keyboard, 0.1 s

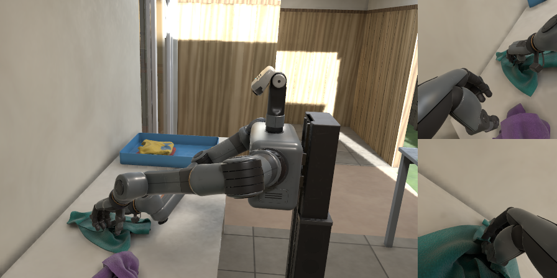R -377 769 1268, -43 90 12, -86 -45 25, 0, tips 19 45 119, 25 59 122, 6 60 122, -14 62 121. L -291 624 1018, -6 100 5, 79 7 -61, 38, tips 17 -19 124, 26 -74 124, 6 -74 124, -15 -75 121. Base. Camera 1605, 1 30 95, 100 -3 0

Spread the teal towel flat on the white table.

R> f1 j1 thumb -1 0 0 middle 0 -2 0 L> x1
